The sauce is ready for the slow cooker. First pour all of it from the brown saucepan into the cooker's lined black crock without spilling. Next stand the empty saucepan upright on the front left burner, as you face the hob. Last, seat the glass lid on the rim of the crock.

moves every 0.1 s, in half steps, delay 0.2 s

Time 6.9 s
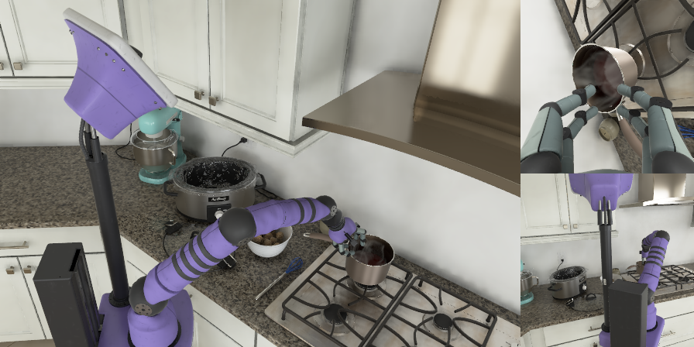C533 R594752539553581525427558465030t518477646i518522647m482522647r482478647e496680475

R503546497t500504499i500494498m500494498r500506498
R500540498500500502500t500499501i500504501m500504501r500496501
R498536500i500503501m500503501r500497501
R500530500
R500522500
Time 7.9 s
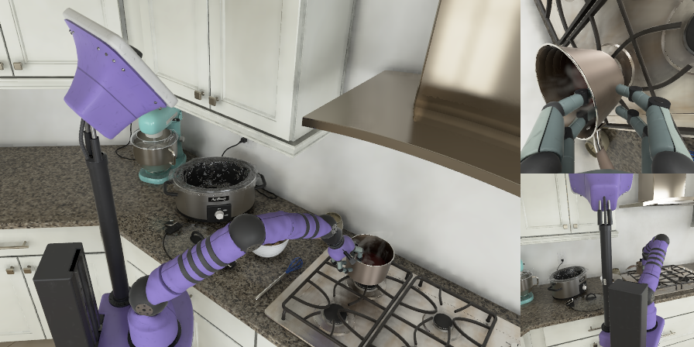C533 R594770538550583524425556464025t518480646i518520647m482520647r482480647e501686476

Rt500504500i500495500m500495500r500505500
hold
Rt500504500i500495500m500495500r500505500
Rt500504500i500495500m500495500r500505500
Rt500504500i500495500m500495500r500505500
Rt500504500i500495500m500495500r500505500
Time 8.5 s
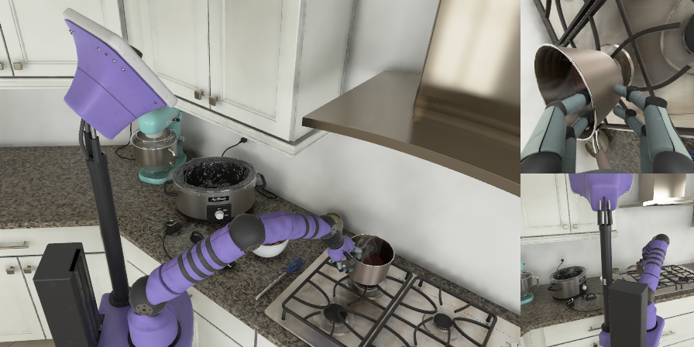C533 R594770538550583524425556464016t518484646i518515647m482515647r482485647e501686476

R498500500t500499500i500495500m500495500r500501500
Ri500495500m500495500
Ri500495500m500495500
Rt500502499i500498499m500498499r500504498
Rt500512495i500486492m500486492r500518492
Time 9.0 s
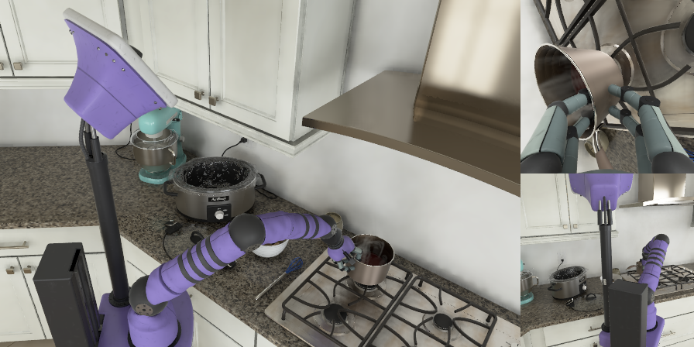C533 R594770538550583524425556464008t518484647i518508647m482508647r482486647e501686476

Rt500521490i500474483m500474483r500531483
Rt500526486i500468477m500467477r500538476
Rt500525487i500469479
R500496500500500498500
R500492500i500469478
R500484500i500468478m500467477
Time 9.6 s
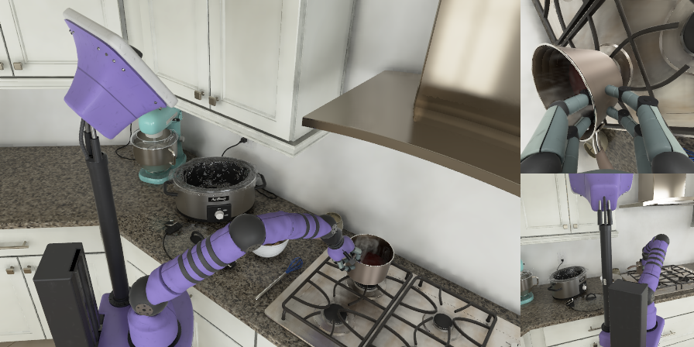C533 R594771538549584524424555464001t518488645i518505645m482505645r482489646e502686477

R500472500
R502460500
R500452500
R496448499
R498454500
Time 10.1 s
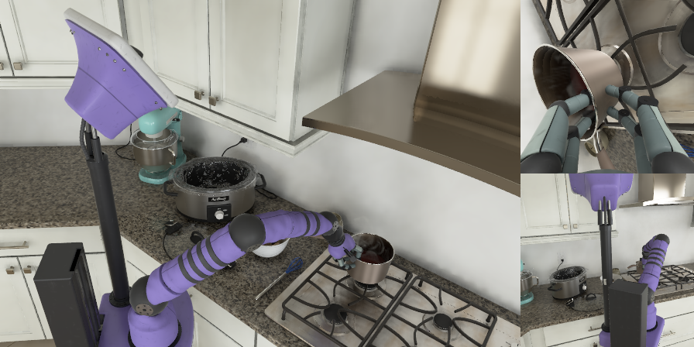C533 R594766538549584523424554463000t518489645i518505645m482506646r482490646e500685476

R500464500
R498478500m500466476
R498484498
R498486500
R498490500506500493500
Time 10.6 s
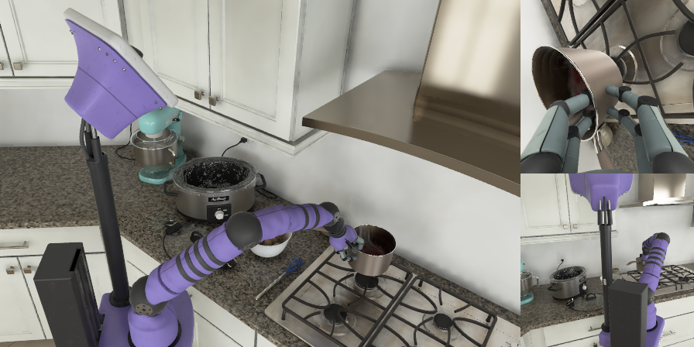C533 R594759538549584523424554463001t518488645i518505645m482506646r482490647e499683475

hold
hold
R498492500503500495500
hold
hold
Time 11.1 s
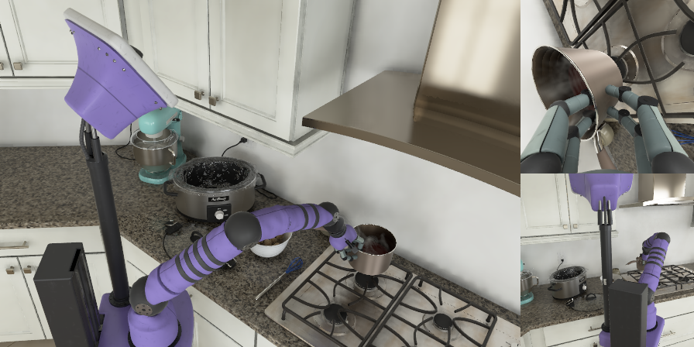C533 R594758538550584524425555464001t518489645i518505645m482506646r482490646e499683475

hold
hold
R498490498
Rt501522488m499465475
hold
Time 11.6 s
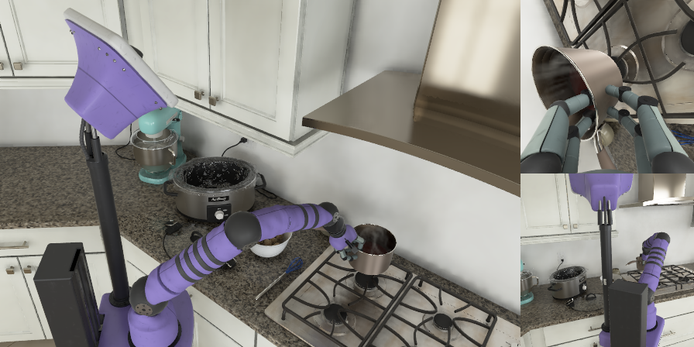C533 R594758538550583524425555464001t518489645i518505645m482506646r482490646e498683475

hold
R492490498503500495500
R486486497
R480480498503498495500
R474478498
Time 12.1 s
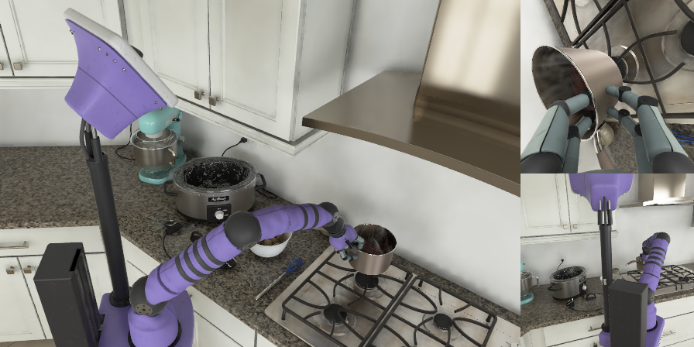C533 R593758538550583524425556464001t518488645i518505645m482506646r482490647e497682474

R464474496503496497500
R456470494503494497500
R447466498503492495500i499468479m499466476
R438464504503492497500i499468479m499465475r499536476
R430464511503490497500e450464493
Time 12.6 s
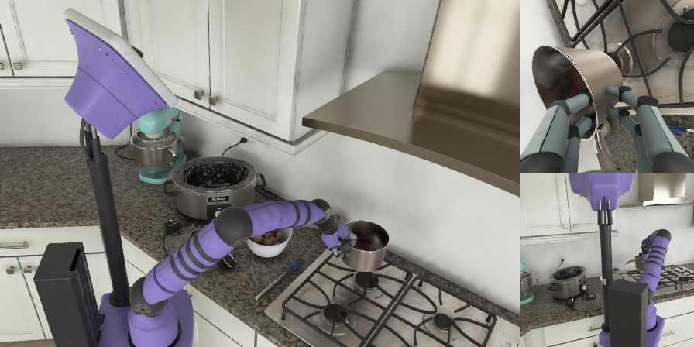C533 R584753537549583526427556461001t518488645i518505645m482506646r482490647e489675471

R427466514503488497500i499468479m499466476r499536476e448464494
R424466520505486497500e451470489
R419468525505486497500i499468479m499465475r499536476e456476484
R416470528503486497500e461482481
R415470532503484497500
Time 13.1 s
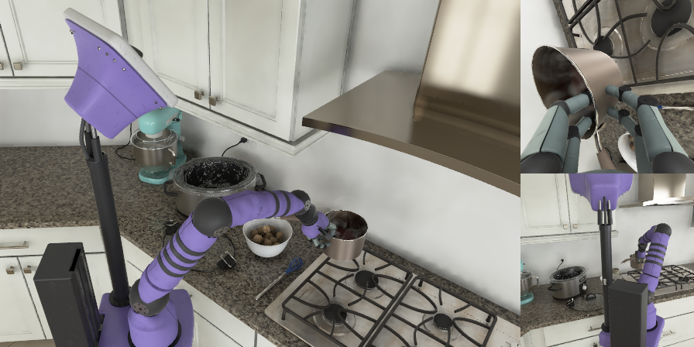C533 R565745542546583531431556453001t518488645i518505645m482506646r482490647e476666468

R414470536505484497500e464484486
R415470538505484497500e475490482
R420472537505484497500e479494485
R421474540505484497500e479494493
R422478544505484497500e491500494
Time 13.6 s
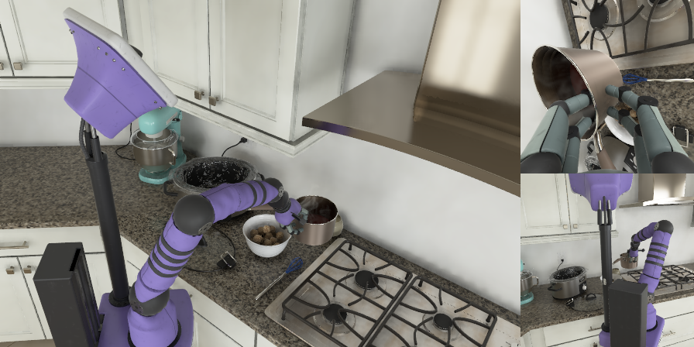C533 R541738552542583537439556443001t518488645i518505645m482506646r482490647e467662463

R427480549505484497500e498500502
R433482552505484497500e495498513
R434486557505484497500i499469479m499466476r499536476e495496523
R437490560504484499500i499469479m499465474r499536476e497496530
R443492561506486499500e502498535
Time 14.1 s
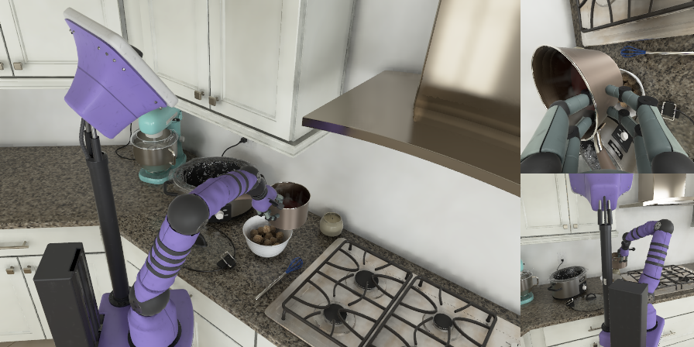C533 R521734565536583543449556435001t518488645i518505645m482506646r482490647e465662466

R445492563507486497500i499469479m499466475r499536475e504500536
R445492563505484497500i499469479m499465474r499536475e506502538
R445490561505484497500e505504542
R448490560505486497500i499469479m499466475r499536476e503504542
R450488558503488495500e500502545
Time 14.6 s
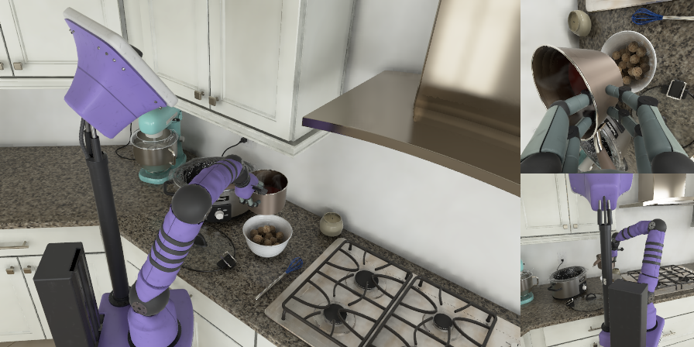C533 R506734582530583547458555428001t518488645i518505645m482506646r482490647e467662474

R455486553502490492500i499469479m499465474r499536475e496502546
R460484548498492489500e491502547
R464482543497494487500e487502546
R467480538496496483500e484502545
R472478535494498480500i499469479m499466475r499536475e482502545
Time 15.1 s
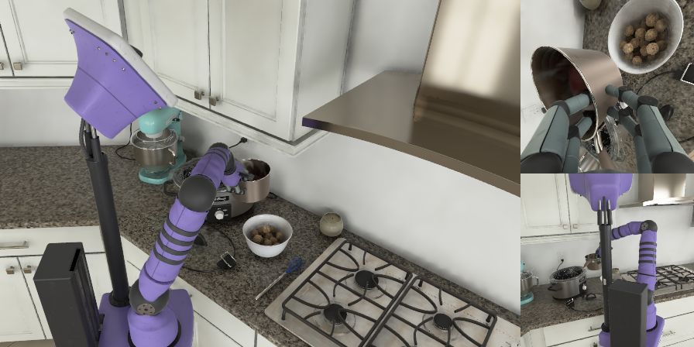C533 R493733599529584546469553421001t518488645i518505645m482506646r482490647e469664490

R475476531492500480500e481502549
R477476530493500478500e474502550
R477476528491500477500e474506550
R477476528491500477500i499469480m499465475r499535476e480510551
R477478528491500477500e484514554
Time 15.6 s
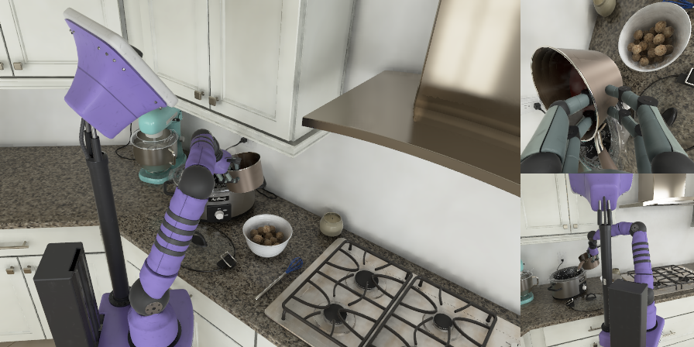C533 R487729608542583537478549415001t518488645i518505645m482506646r482490647e466665502

R477480528491500477500i499470480m499465474r499534476e482516553
R477482530491500477500t501523487i499471480m499465474r499534476e479520555
R479484530491500477500i499472481m499465475r499534477e477522554
R479486528491500477500i499472481m499465475r499533477e476522552
R480486526493500478500i499473482m499465475r499533478e474522550
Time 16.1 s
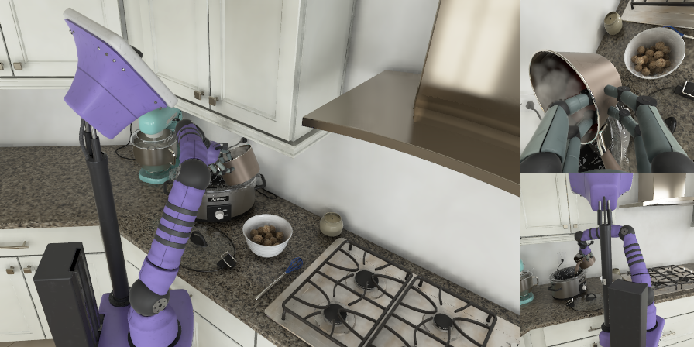C533 R481725617560576524488538408000t518487646i518503645m482507646r482492646e460672522

R483488523494500480500i499473482m499465475r499533478e474520541
R485490519494500482500i499473482m499465475r499532478e476518535
R486490515495498485500t502524486i499474482m499464474r499532478e479514528
R489492512499498487500t502525486i499474482m499464474r499531478e483510521
R494492507502500492500i499474483m499464474r499531478e489506514
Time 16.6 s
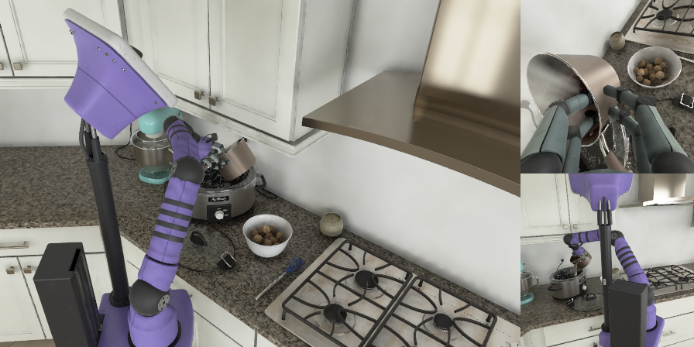C533 R477723623573567515494528404000t518487646i518502645m482507646r482493646e454679534

R495492505501500494500i499475483m499464474r499531478e492504508
R496492501503500497500i498475483m499464474r499531479e495500503
Ri498475483m499464474r498531479e497496497
R498494498506500499500i498475484m499464474r498531479
Ri498475484m499464474r498531479
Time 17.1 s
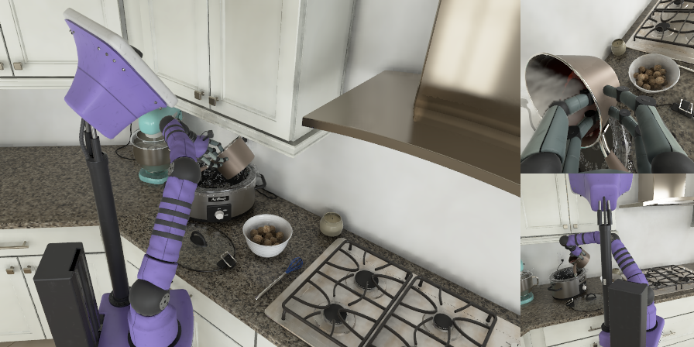C533 R476723625575564513496525403000t518487646i518502644m482507646r482493646e452681537

Ri498475484m499464474r498531479
Ri498475484m498464474r498531479
Ri498476484m498464474r498531479
Ri498476484m498464474r498531479
Ri498476484m498464474r498531479
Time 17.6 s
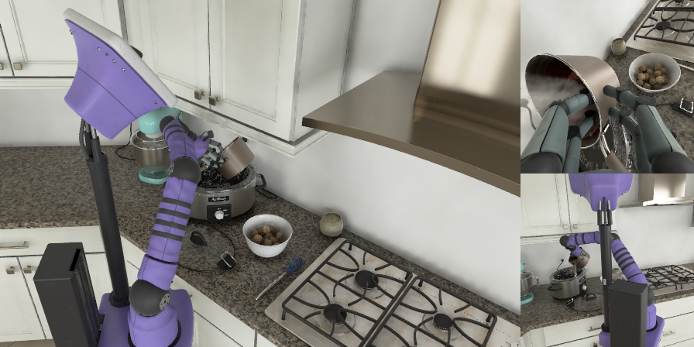C533 R476723625575564514496526403000t518487646i518502644m482507646r482493646e453681537

R496492499i498476484m498464473r498531479
R496492501503500497500i498476484m498464473r498530479
R493494503499500494500i498476485m498464474r498530480
R493494505498498489500i498476485m498464474r498530480
R492494506497498487500i498476485m498464474r498530480
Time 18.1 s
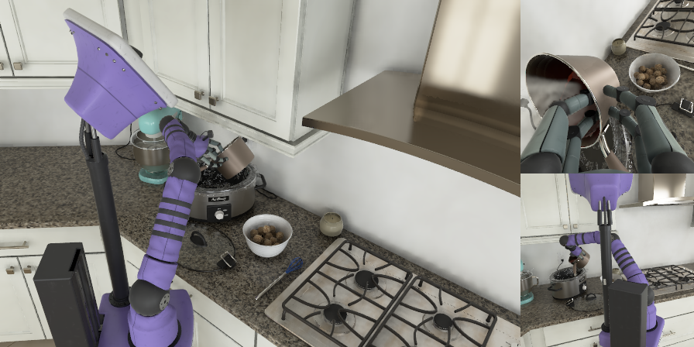C533 R476723625576564513496525403000t518487646i518502644m482507645r482493646e452681537

R490494508497498487500i498476485m498464474r498530480
R488496510495498485500t502526485i498476485m498464474r498530480
R486496507493498484500i498476485m498464474r498530480
R486498507493498484500i498477485m498464474r498530480
R488496508495500485500i498477485m498464474r498530481
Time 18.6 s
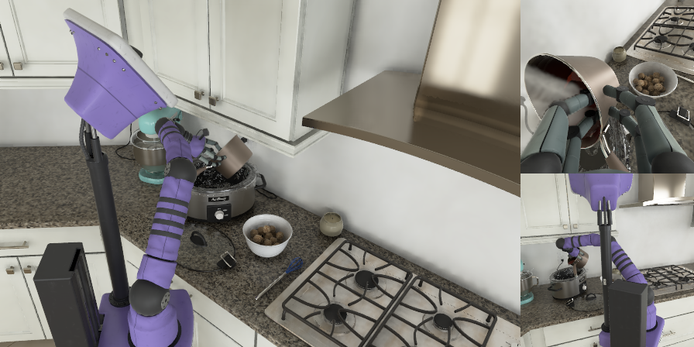C533 R474723628582557510500518402000t518487646i518502645m482507645r482493645e448685542

R488496508495500485500i498477485m498464474r498529481
R488496508494498482500i498477485m498464474r498529481
R488498508493498484500i498477485m498464473r498529481
R488500508493498484500i498477485m498464473r498529481
R488498508493498484500i498477486m498464474r498529482
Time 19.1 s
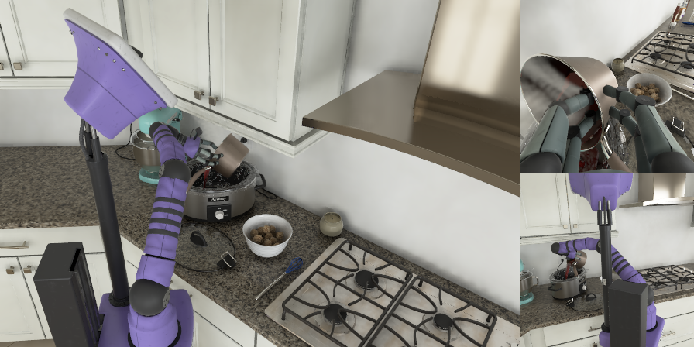C533 R471723630589545506503506400000t518487646i518502645m482507645r482493645e442691548

R488498506493498484500i498477486m498464474r498529482
R488498508495498485500i498478486m498464474r498528482
R488500508493498484500i498478486m498464474r498528482
R488500508493498484500i498478486m498464474r498528482
R486498507494498482500i498478486m498464474r498528482e472514514
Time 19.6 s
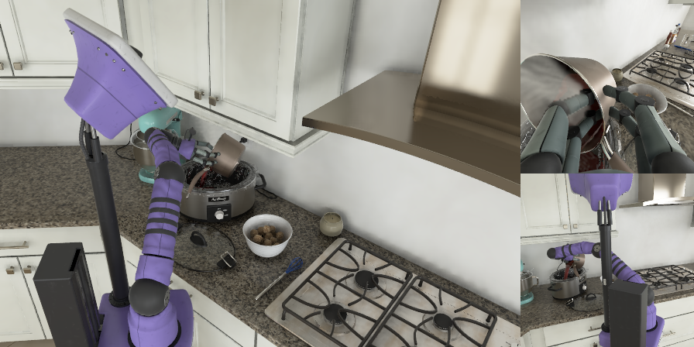C533 R468724633594533504505496400000t518487646i518501645m482507645r482494645e436696553

R486498507493498484500i498478486m498464474r498528483e469512511
R486498507493498484500i498478486m498464474r498528483e475514511
R488500508493498484500i498478486m498464474r498528483e477518511
R488500508491498484500i498478486m498465474r498528483
R486496507491498484500i497478486m498465474r498528483
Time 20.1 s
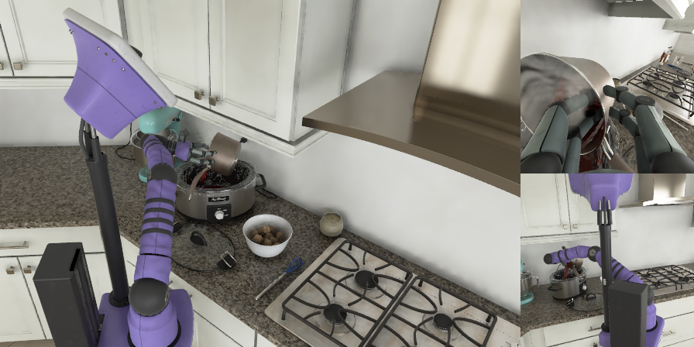C533 R465724635598519503506486401000t518487646i518501645m482506645r482494645e430700556

R486496507493498484500t502526485i497478486m498464474r498528483
R486496507493498484500i497478486m498465475r498528483
R486494507491498484500i497477485m498464474r498528483
R486494507491498484500i497477485m498464473r498528483e474514504
R486496507493498484500i497476485m498464473r498528483e472512504
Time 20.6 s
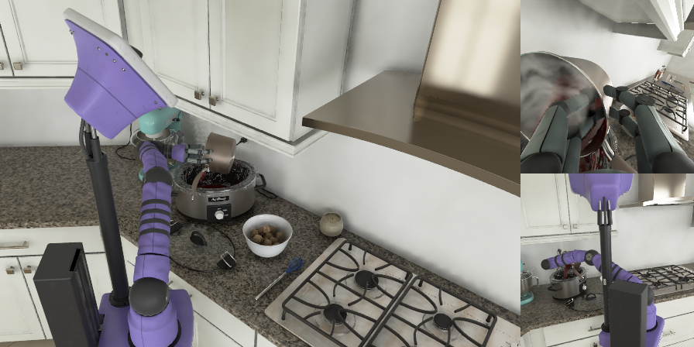C533 R462724637600507503505476403000t518488646i518502645m482506645r482494645e426704558

R484496507493498484500i497476485m498464474r498527483
R486496507491498484500t501525485i497476484m498464473r498528483
R488496508493500484500i497476484m498464473r498527483
R488494506496500483500i498476484m498464474r498527484
R490494506496498481500i498475484m498465474r498527484
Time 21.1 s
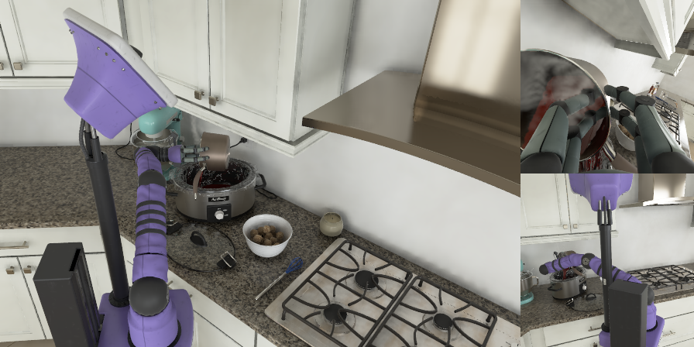C533 R458723640600492505502465406000t519488645i518502645m482506645r482494645e420710560

R493492505496498481500i498475483m498465474r498527484
R497490505499500479500i498474483m498465474r498527484
R499488504499502479500i498474483m498464474r498526485
R501488504501500478500i498474483m498464474r498526485
R501486504501500478500i498474483m498464474r498526485
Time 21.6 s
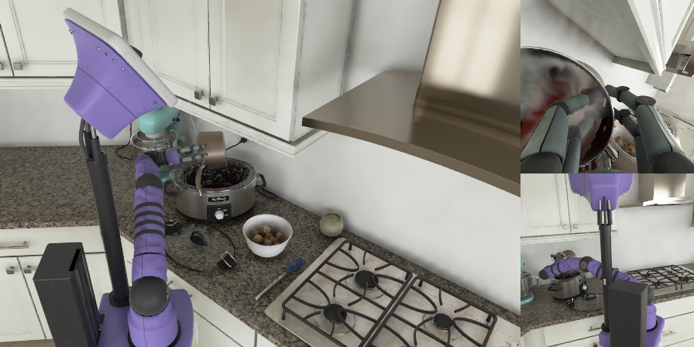C533 R456721642597477507497461408000t519489645i518503645m482506645r482494644e418713561

R501486504501500478500i498474482m498464473r498526485
R501488504501500480500t501523487i498473482m498464473r498526485
R502488502502500482500i498473482m498464474r498526486
R502488500502500484500i498473482m498464474r498526486
R502492500501500488500i498473482m498464473r498526486
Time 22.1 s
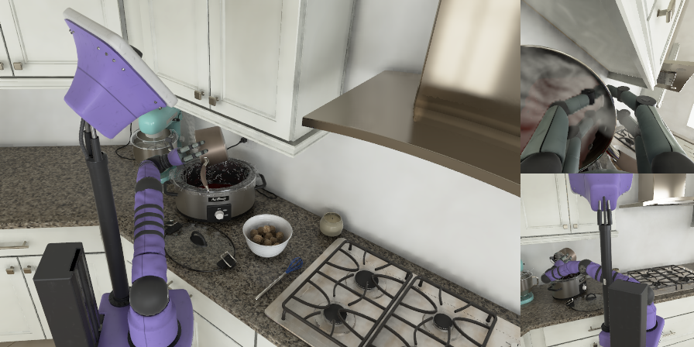C533 R456718644590457507488461408000t519490644i518503645m482507645r482494644e417718563

Ri498472482m498463473r498526486
R500496500501500496500i498472482m498464473r498525486
Ri498472481m498464473r498525486
R500496498500500498500i498472481m498464473r498525486
Ri498472481m498463472r498525486
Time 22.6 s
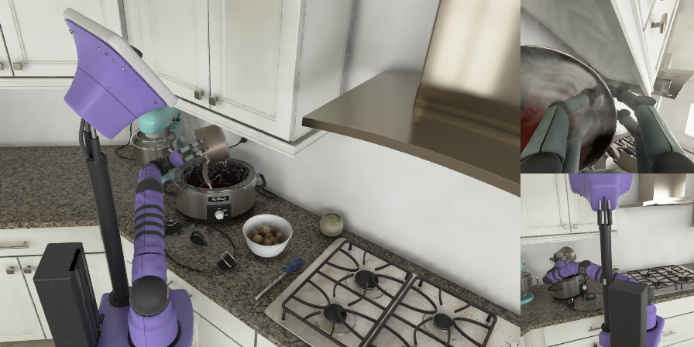C533 R456717644587451507486462409000t519490644i518503645m482507645r482494644e417719563

Ri498472481m498463472r498525486
Ri498472481m498464473r498525487
Ri498472481m498464473r498525487
Ri498472480m498463472r498525486
Ri498472481m498463472r498525487
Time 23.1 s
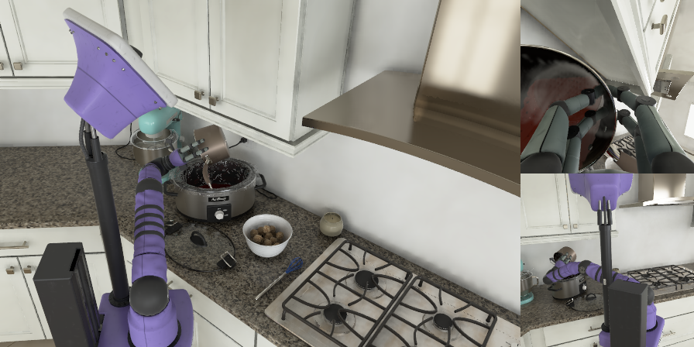C533 R456717644587451507486461409000t519490644i518503645m482507645r482494644e417719563

Ri498472480m498463472r498525487
Ri498472480m498463472r498525487
Ri498472480m498463472r498525487
Ri498472480m498463472r498525487
Ri498472480m498463471r498524487
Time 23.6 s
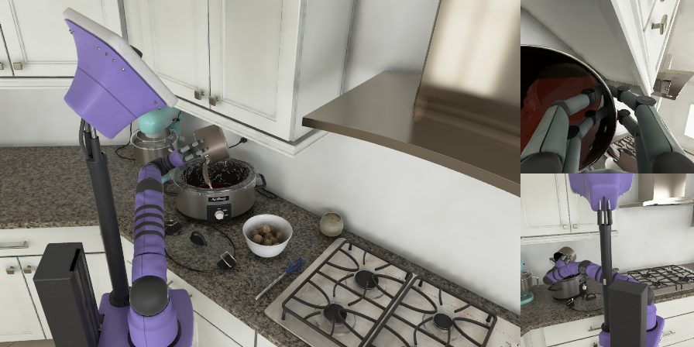C533 R456717644587451507486461409000t519490644i518503645m482506645r482494644e417719563

Ri498471480m498463471r498524487
Ri498471480m498463471r498524487
Ri498471480m498463471r498524487
Ri498471480m498463471r498524487
Ri498471480m498463471r498524488
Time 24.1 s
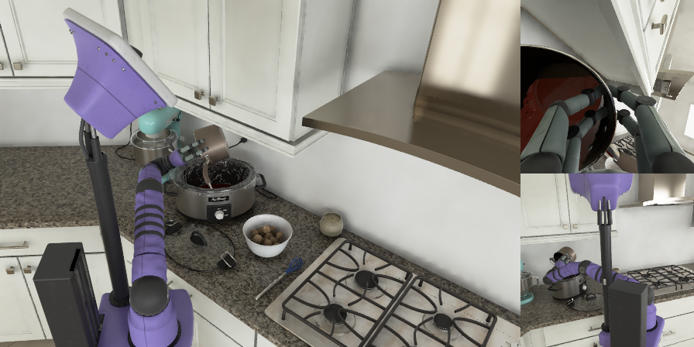C533 R456717644587451507486461409000t519490644i518503645m482506645r482494644e417719563

Ri498471480m498463471r498524488
Ri498471480m498463471r498524488
Ri498471480m498463471r498524488
Ri498471480m498462471r498524488
Ri498471479m498462470r498524488
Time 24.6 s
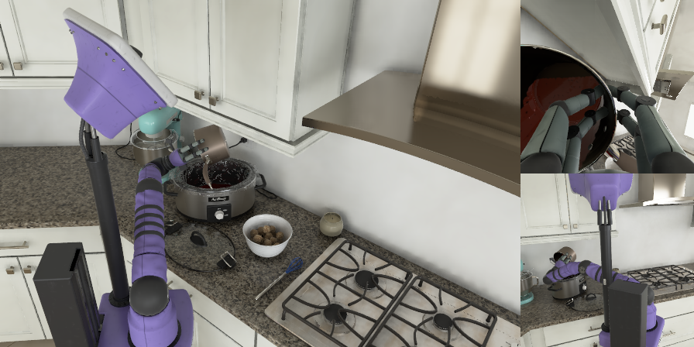C533 R456717644587451507486461409000t519490644i518503645m482506645r482494644e417719563

Ri498471479m498462470r498524488
Ri498471479m498463470r498524488
Ri498471479m498463470r498524488
Ri498471479m498463470r498524488
Ri498471479m498463470r498524488
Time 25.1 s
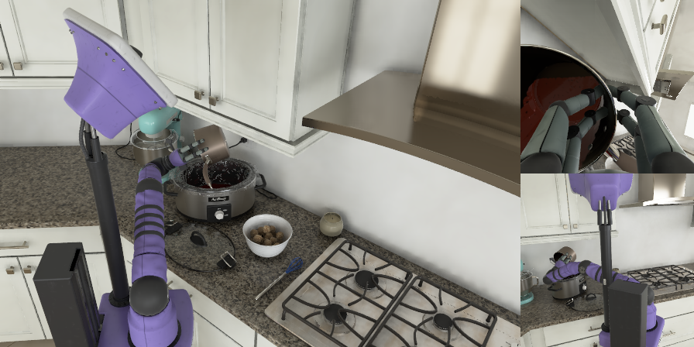C533 R456717644587451507486461409000t519490644i518503645m482506645r482494644e417719563

Ri498471479m498463470r498523488
Ri498471479m498463471r498523489
Ri498471479m498463471r498523489
Ri498471479m498463471r498523489
Ri498470479m498462470r498523489
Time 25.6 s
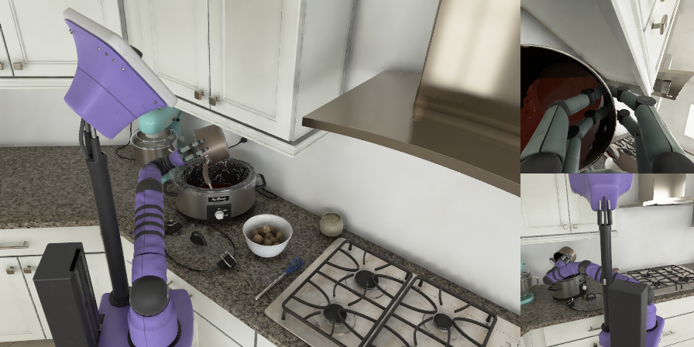C533 R456717644587451507486461409000t519489644i518503645m482506645r482494644e417719563

Ri498470479m498462470r498523489
Rt501522488i498470479m498462470r498523489
Ri498470479m498462470r498523489
Ri498470479m498463470r498523489
Ri498470479m498463470r498523489
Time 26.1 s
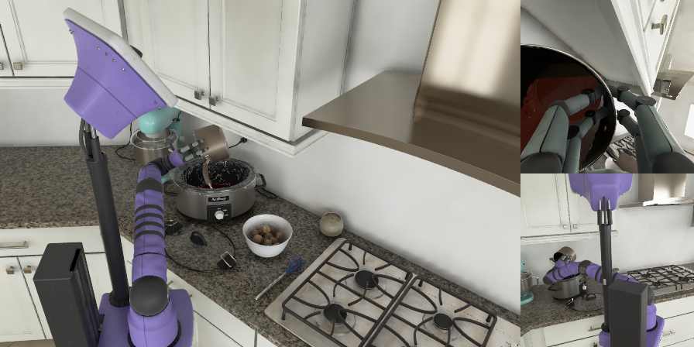C533 R456717644587451507486461409000t519489644i518503645m482506645r482493645e417719563

Ri498470479m498462470r498523489
Ri498470478m498462470r498523489
Ri498470478m498462470r498523489
Ri498470478m498462470r498523489
Ri498470478m498462470r498523489
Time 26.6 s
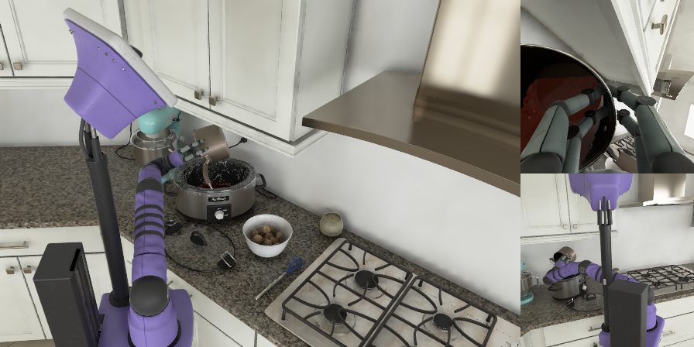C533 R456717644587451507486461409000t519489644i518503645m482506645r482493645e417719563

R500496498502500502500i498470478m498462470r498523489
R501498496503500507500i498470478m498462470r498523489
R503498497503500513500i498470478m498463470r498523489
R503498497502500519500i498470478m498463470r498523489
R505498495504500526500i498470478m498462470r498523490
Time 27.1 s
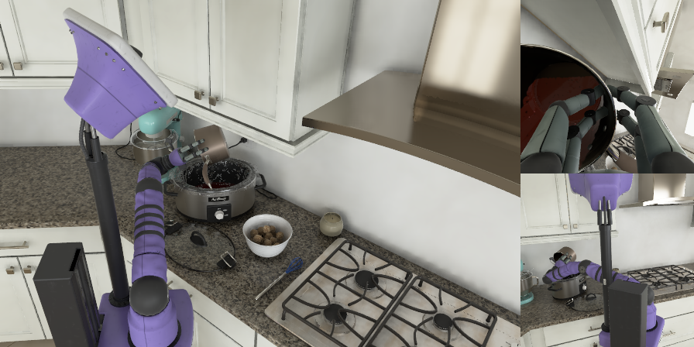C533 R456717644589455507488461409000t519489644i518503645m482506645r482493645e417717562

R508502492507500532500i498470478m498462469r498523490
R513506487512500538500i498470478m498462469r498523489
R517508481515502540500i498470478m498462469r498523489
R519508478519502541500i498470478m498462469r498523489
R524508475524502540500i498470478m498462469r498523489
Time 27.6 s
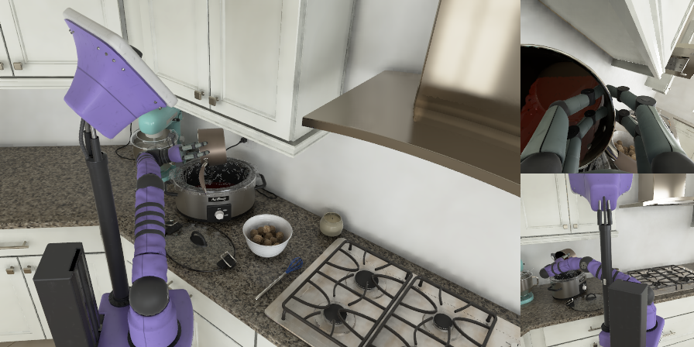C533 R459720641599484505499464407000t519489644i518503645m482506645r482493645e420710560

R529506472526504539500i498470478m498462468r498523488
R529502470528506539500i498471478m498462468r498524488
R529498472530506540500i498471479m498463469r498524488
R529492474530504538500t501524487i498472480m498464471r498525488
R530490474530504538500i498473481m498464471r498526487
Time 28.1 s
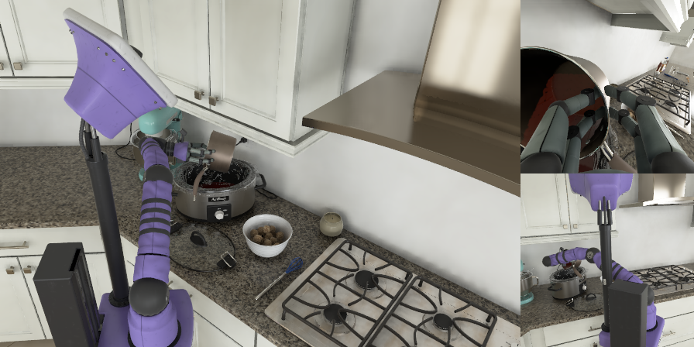C533 R466724634597523503506488401000t519488645i518502644m482505644r482492646e431696553

R529490474530506540500i498473481m498464470r498526486
R527490469530506540500i498473481m498464470r498526486
R528492465530504538500i498473481m498464470r498527486
R529494461530502538500t501525486i498473481m498464471r498527486
R530498458530502538500i498473482m498464471r498527486
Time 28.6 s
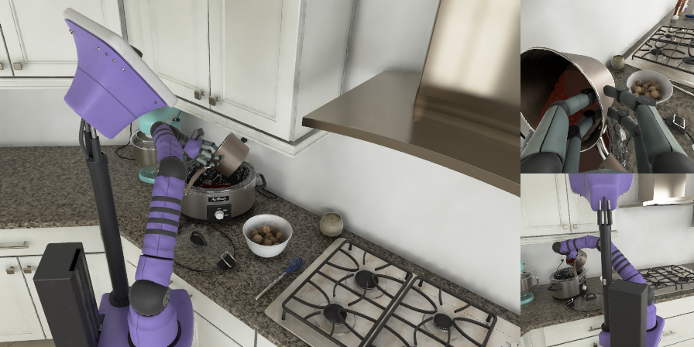C533 R474724627582556509500517401000t518488646i518502644m482504644r482491646e446681539

R531502452529502537500i498473481m498464470r498527485
R533504446527504537500i498473482m498464471r498528485
R536506439525506534500i498474482m498464471r498528485
R544510432524510530500i498474481m498464471r498528484e499456405
R550512423521514523500i498474482m498464471r498529484
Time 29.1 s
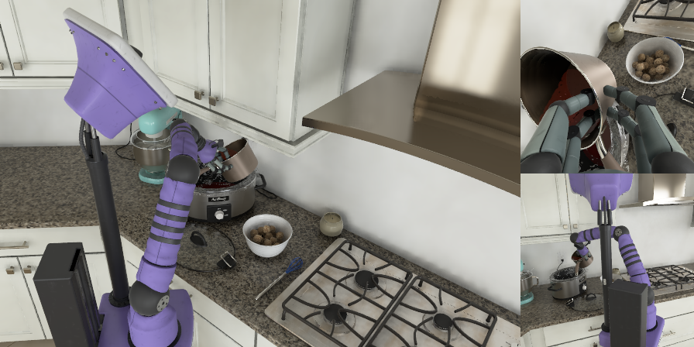C533 R482726614559577525487539409000t518488646i518502644m482504644r482491647e456666514

R553512418518518519500i498474482m498465471r498529483
R557512412513522515500i498474482m498465471r498529483
R562514407510526512500t501525485i498474482m498465471r498529483
R562514405510528510500i498474482m498465472r498530483
R563512403508528508500i498474483m498465472r498530483
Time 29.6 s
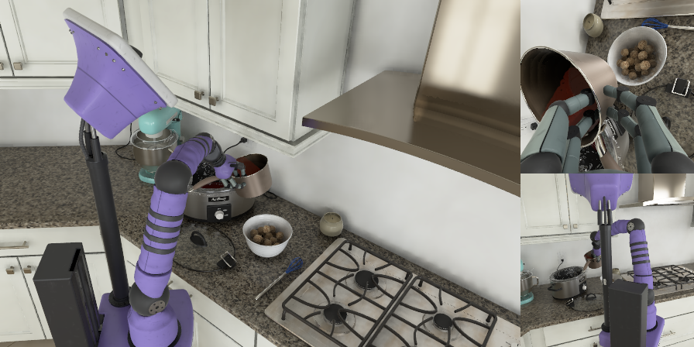C533 R497731592547583529464548420000t518488646i518502644m482504644r482490647e449658493

R565512404506528508500i498474482m498465472r498530482
R565514404508528508500i498474483m498465472r498530482
R565516404508526508500i498474483m498465472r498531482
R563516403506526508500i498474483m498466473r498531482
R565516404506524508500i498474483m498466473r498531482
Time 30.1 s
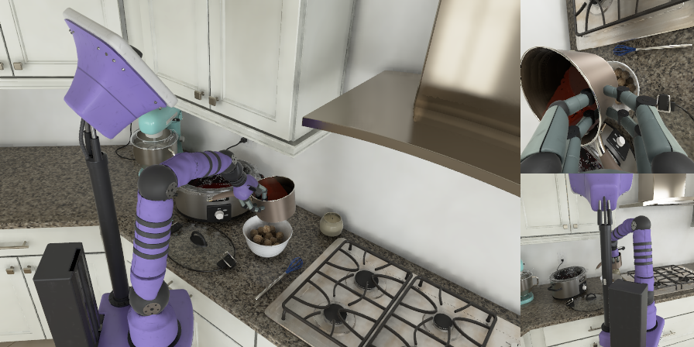C533 R515736565546586522440548437000t518488646i518502644m482504644r482490647e442656485

R564518406507522506500i498474483m498466473r498531481
R553514420505518503500i498474483m498466473r498531481
R539512437503514503500i498474483m498466473r498531481
R534510448503510503500i498474483m498466473r498532481e520502486
R539512443504512501500i498475484m498466474r498532481e525502479
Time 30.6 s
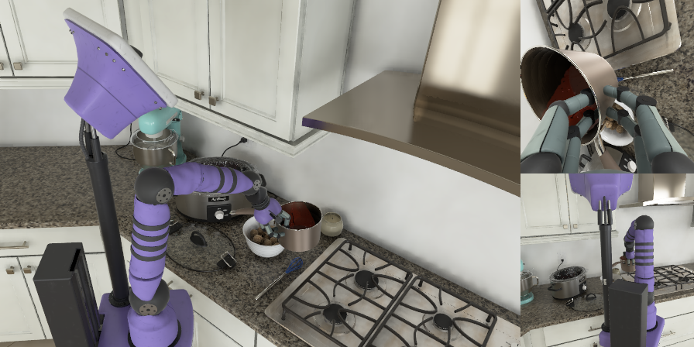C533 R531741542544588516426546451000t518488646i518502644m482504644r482490647e443656482

R555516418505516503500i498475483m498466473r498532480
R562520405507518504500i498475484m498466474r498532481
R561522409505518503500t501525485i498475484m498466474r498532480
R556524414505518503500i498475484m498466474r498533480e554516453
R550530423505514503500i498475484m498466474r498532480e557520439
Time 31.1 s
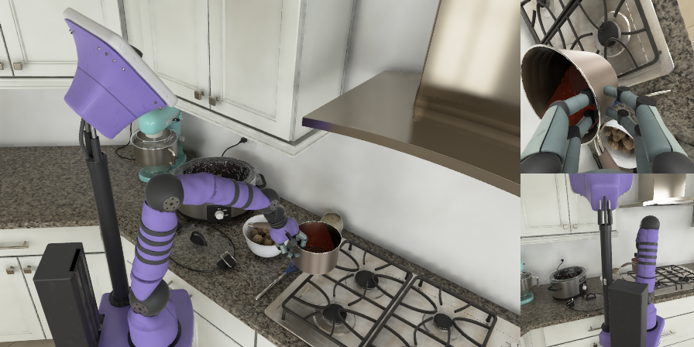C533 R544747522542590513418544463000t519488645i518502644m482504644r482490647e451657477

R542532434504512501500i498475484m498467474r498533479e552522444
R531532454504510501500i498475484m498467474r498533479e543522456
R522528468i498475484m498467474r498533479e534520467
R513526480502504498500i498475484m498467474r498533479e526516477
R504522493i498475485m498467475r498533479
